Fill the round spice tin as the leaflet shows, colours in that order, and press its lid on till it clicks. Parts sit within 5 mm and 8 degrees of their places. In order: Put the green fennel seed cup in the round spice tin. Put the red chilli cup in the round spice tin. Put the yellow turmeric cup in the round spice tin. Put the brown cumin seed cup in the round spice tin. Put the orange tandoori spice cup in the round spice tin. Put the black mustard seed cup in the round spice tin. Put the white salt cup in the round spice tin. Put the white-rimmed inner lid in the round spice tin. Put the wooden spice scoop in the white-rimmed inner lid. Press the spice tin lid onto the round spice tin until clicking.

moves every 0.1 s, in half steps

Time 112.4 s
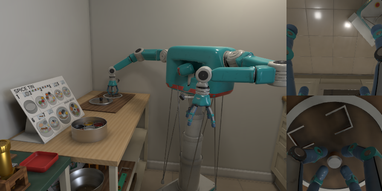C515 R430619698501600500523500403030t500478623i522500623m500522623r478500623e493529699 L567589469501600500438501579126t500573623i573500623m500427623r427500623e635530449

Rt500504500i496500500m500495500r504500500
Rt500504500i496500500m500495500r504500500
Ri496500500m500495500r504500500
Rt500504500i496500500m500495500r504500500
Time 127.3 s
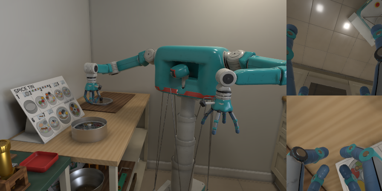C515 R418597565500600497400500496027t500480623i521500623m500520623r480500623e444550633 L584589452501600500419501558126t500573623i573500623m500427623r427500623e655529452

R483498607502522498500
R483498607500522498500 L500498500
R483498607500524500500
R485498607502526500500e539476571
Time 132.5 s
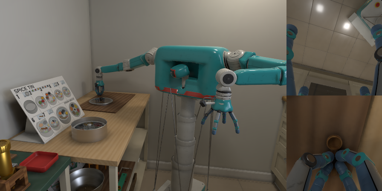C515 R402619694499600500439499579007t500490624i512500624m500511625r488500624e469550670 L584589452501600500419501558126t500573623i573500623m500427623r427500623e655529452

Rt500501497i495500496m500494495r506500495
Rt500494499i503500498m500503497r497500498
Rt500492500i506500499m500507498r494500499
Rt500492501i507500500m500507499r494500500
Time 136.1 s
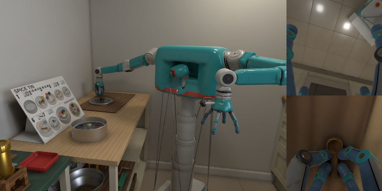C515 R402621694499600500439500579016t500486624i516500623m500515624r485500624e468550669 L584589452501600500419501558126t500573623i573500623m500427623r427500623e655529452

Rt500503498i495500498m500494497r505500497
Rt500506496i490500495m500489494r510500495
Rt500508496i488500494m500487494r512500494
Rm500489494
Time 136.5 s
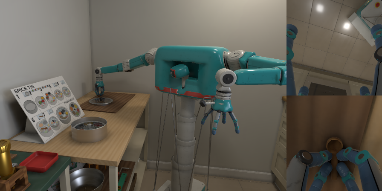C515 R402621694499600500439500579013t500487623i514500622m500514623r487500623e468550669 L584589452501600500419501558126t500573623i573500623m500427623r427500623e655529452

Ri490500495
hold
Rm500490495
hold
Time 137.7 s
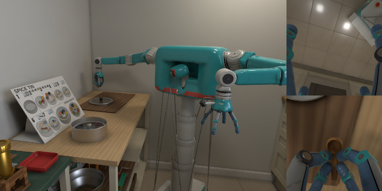C515 R402599691499600501434499575013t500487623i514500622m500513622r487500622e474537677 L584589452501600500419501558126t500573623i573500623m500427623r427500623e655530452

R508482408498464500500
R507496403500462500500
R506498405500462498500
R505498409498462498500
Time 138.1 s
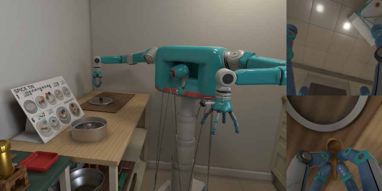C515 R403595669500600501414499552013t500487623i514500622m500513622r487500622e475537678 L584589452501600500419501559126t500573623i573500623m500427623r427500623e655530452

R505500411498462500500
R506500416498462500500
R506498418500462500500
R506498420500462500500
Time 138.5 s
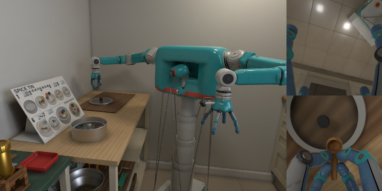C515 R404595650500600500403500525013t500487623i514500622m500513622r487500622e472537676 L584589452501600500419501558126t500573623i573500623m500427623r427500623e655530452

R505498422498462500500
R507498422498464500500e473490481
R507498424500464500500
R508500426500462500500
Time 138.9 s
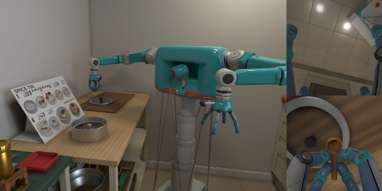C515 R405595635500600500400500501013t500487623i514500622m500513622r487500622e466535672 L584589452501600500419501558126t500573623i573500623m500427623r427500623e655530452

R508498426498462500500
R510498427498462500500
R512498427500462500500
R512498429500462500500
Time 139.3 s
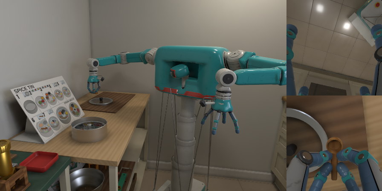C515 R407595618500600500404500472013t500487623i514500622m500513622r487500622e460534666 L584589452501600500419501558126t500573623i573500623m500427623r427500623e655530452

R512498429498462500500
R512498429498462500500
R514498429500462500500
R514498429500464500500
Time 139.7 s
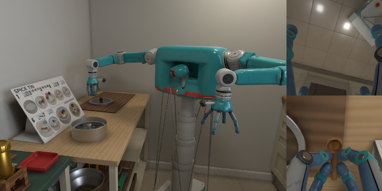C515 R410595600500600500418500443013t500487623i514500622m500513622r487500622e453534658 L584589452501600500419501558126t500573623i573500623m500427623r427500623e655530452

R515498432500464500500
R517498432500462500500
R518498430498462500500
R518498430498462500500
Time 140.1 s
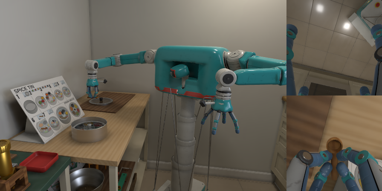C515 R413595585500600500437500422013t500487623i514500622m500513622r487500622e448539649 L584589452501600500419501558126t500573623i573500623m500427623r427500623e655530452

R518498430498462500500
R520498429500462500500
R522500429500464500500
R522498429500464500500
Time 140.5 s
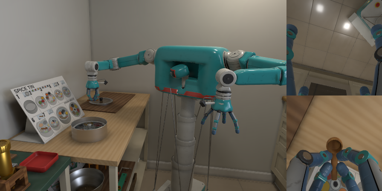C515 R418596569500600500462500408013t500487623i514500622m500513622r487500622e443545637 L584589452501600500419501558126t500573623i573500623m500427623r427500623e655530452

R522498429500462500500
R524498427500462500500t500507496i490499495m500491496r510499495
R525498425498462500500
R527498426498462500500
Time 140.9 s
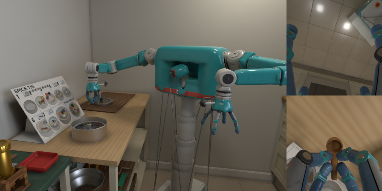C515 R423596553500600500490500401013t500487622i514500622m500514623r487500622e440549623 L584589451501600500419501558126t500573623i573500623m500427623r427500623e655530452

R527498424500462500500
R528498422500462500500
R528498420500464500500
R530498418500464500500
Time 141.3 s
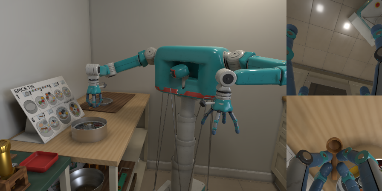C515 R428596535501600500518500402013t500487622i514500622m500514623r487500622e440552607 L583589451501600500419501558126t500573623i573500623m500427623r427500623e655530452

R531498416500462500500
R531498412498462500500
R534500409498462500500
R534504407500462502500
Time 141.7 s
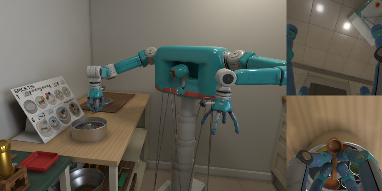C515 R435596516501600500546499411013t500487622i514500622m500514623r487500622e443552588 L583589451501600500419501558126t500573623i573500623m500427623r427500623e655530452

R533508407500466502500
R528516420498478500500
R521520443498490500500
R512514472
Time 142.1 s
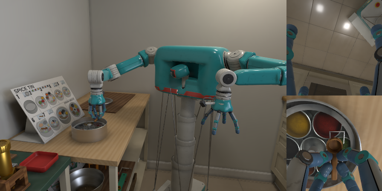C515 R441600499501600500561500421013t500487622i514500622m500514623r487500622e449551571 L584589451501600500419501558126t500573623i573500623m500427623r427500623e655530452

hold
R502498500
hold
R502500502
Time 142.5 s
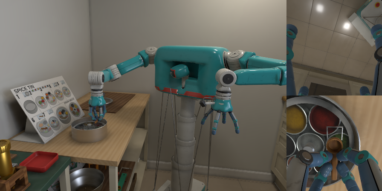C515 R441601497501600500561499421013t500487622i514500622m500514623r487500622e450551570 L583589451501600500419501558126t500573623i573500623m500427623r427500623e655530452

R502514502
R502528502500502500500
R502534500
R502530500500502500500
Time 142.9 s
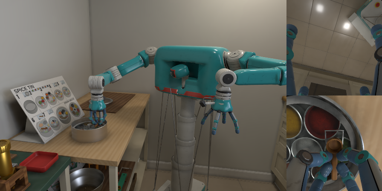C515 R442607497501600500560500420013t500487622i514500622m500514623r487500622e451554570 L583589451501600500419501558126t500573623i573500623m500427623r427500623e655530452

R502524502
R502518502
hold
R500500500
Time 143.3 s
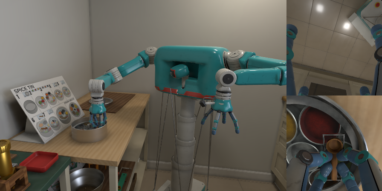C515 R442611498501600500560500420013t500487622i514500622m500514623r487500622e452556570 L583589451501600500419501558126t500573623i573500623m500427623r427500623e655530452

hold
hold
Rt500505498i492500496m499493497r507500497
Rt500502499i497500499m500497499r503500499
Rt500499500i501500500m500501500r499500500
R502498502i501500500m500501500
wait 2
Rt500498500i502500500m500502500r499500500
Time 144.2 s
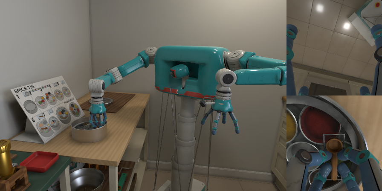C515 R442611498501600500560499420016t500485623i515500623m500515623r485500623e452556570 L583589451501600500419501558126t500573623i573500623m500427623r427500623e655530452

Rr498500500
hold
Rt500499500i502500501m500502500
R502494502i503500501
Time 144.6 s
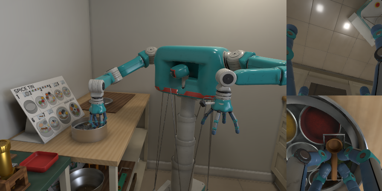C515 R442611498501600500560500420018t500484622i516500622m500516622r484500623e452556570 L583589451501600500419501558126t500573623i573500623m500427623r427500623e655530452

R501470504t500498500r499500500
R498446510t500495500i507500500m500506500r495500500
R495438536t500490500i509500500m500509500r490500500
R489446565
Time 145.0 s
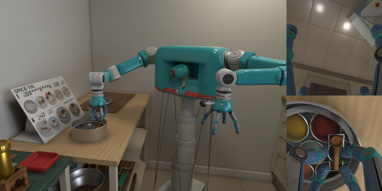C515 R441602501500600500560500420028t500479622i521500623m500521623r480500623e449553573 L584589451501600500419500558126t500573623i573500623m500427623r427500623e655530452

R485468589t500494501
R482488600
R484498605m500502500
R484498605502502500500
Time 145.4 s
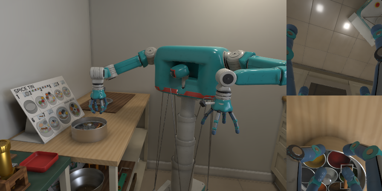C515 R437598524500600500559499420039t500473623i526500623m500526623r474500623e442554594 L583589451501600500419501558126t500573623i573500623m500427623r427500623e655530452

R484498605502516500500
R482498600500530500500
R484498595500536500500
R486498591500536498500
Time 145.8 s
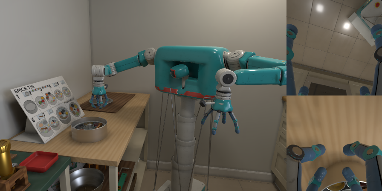C515 R433598545500600500541500409040t500473623i526500623m500527623r474500623e440552615 L583589452501600500419501559126t500573623i573500623m500427623r427500623e655530452

R485500585500536498500
R486500581500536500500
R487498577500536500500
R487498575500536500500
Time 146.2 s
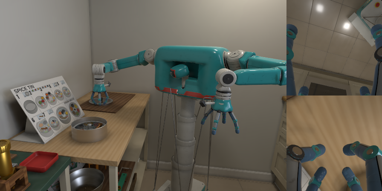C515 R430599563500600499514499401040t500473623i526500623m500527623r474500623e442547633 L583589452501600500419501558126t500573623i573500623m500427623r427500623e655530452

R488498573502536500500
R490498571502536500500e516456562
R488498571500536500500
R488498571500536500500
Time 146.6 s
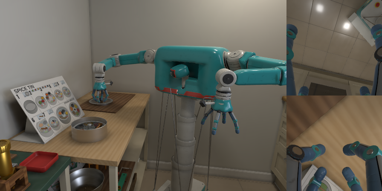C515 R427599578500600500487500401040t500473623i526500623m500527623r474500623e446538646 L584589452501600500419501559126t500573623i573500623m500427623r427500623e655530452

R488500571500536500500
R489500569500536500500
R489498569500538500500
R489498569500538500500e529460540 Le500498500
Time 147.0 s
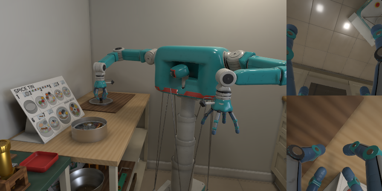C515 R425599593500600499460499409040t500473623i526500623m500527623r474500623e452526657 L584589452501600500419501559126t500573623i573500623m500427623r427500623e655530452

R489500569500536500500
R488500571500536498500
R490500573500536498500
R489500575500536500500
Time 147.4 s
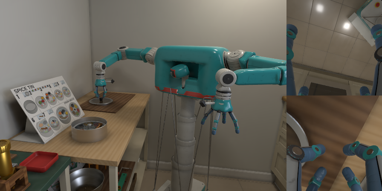C515 R422599609501600499436500423040t500473623i526500623m500527623r474500623e459525666 L583589452501600500419501558126t500573623i573500623m500427623r427500623e655529452

R487500579502536500500
R484498580502536500500
R484498582502536500500
R485502585500536500500e543526533
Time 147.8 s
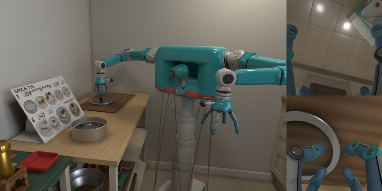C515 R419599627500600500418500443040t500473623i526500623m500527623r474500623e469529675 L584589452501600500419501558126t500573623i573500623m500427623r427500623e655529452

R485512589500536500500e543540529
R485524589500534500500e537536521
R486532571502522502500e526524513
R490536549
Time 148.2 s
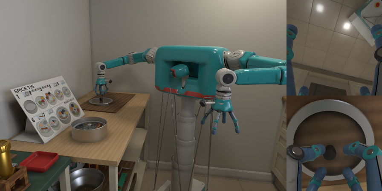C515 R416605643500600499408500461040t500473623i526500623m500527623r474500623e477536679 L584589452501600500419501558126t500573623i573500623m500427623r427500623e655529452

R495522526
hold
R502498500500500500500
hold
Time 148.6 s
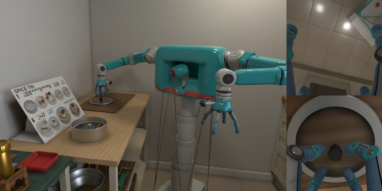C515 R416607645500600500408500461040t500473623i526500623m500527623r474500623e477537680 L584589452501600500419501558126t500573623i573500623m500427623r427500623e655529452

hold
hold
R494518501
R488538500
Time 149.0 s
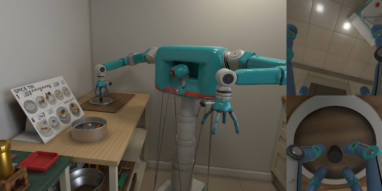C515 R415609645500600500408500461040t500473623i526500623m500527623r474500623e477538679 L584589452501600500419501558126t500573623i573500623m500427623r427500623e655529452

R490540500
R498530502
R502514500
hold
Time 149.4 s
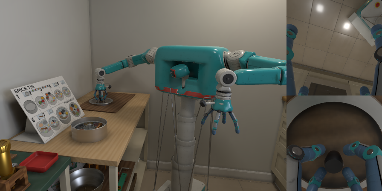C515 R414616645500600500408500461040t500473623i526500623m500527623r474500623e476541678 L584589452501600500419501558126t500573623i573500623m500427623r427500623e655529452

R500498500
Rt500505500i497500501m500497501r503500501
Ri496500501m500496501r504500501
Rt500506500i495500500m500496500r504500500
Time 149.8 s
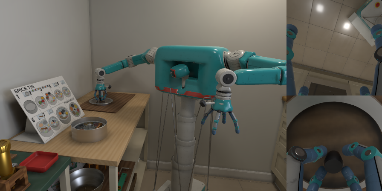C515 R414616645500600500408500461034t500477623i524500624m500525624r476500624e476541678 L584589452501600500419501558126t500573623i573500623m500427623r427500623e655529452

Rt500505500i494500500m500494500r506500500
Rt500505500i494500500m500494500r506500500
Rt500506500i494500500m500494500r505500500
Rt500500499i494500500m500494500r506500500
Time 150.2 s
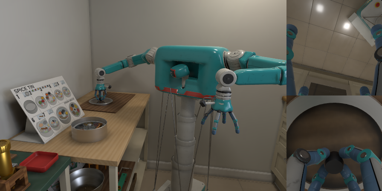C515 R414616645500600500408500461024t500482624i519500624m500519624r481500624e476541678 L584589452501600500419501558126t500573623i573500623m500427623r427500623e655529452

Rm500494499r506500499
Rt500506498i493500497m500493497r507500497
Rt500516494i481500489m500482490r518500490
Rt500523488i471500480m500472481r528500481
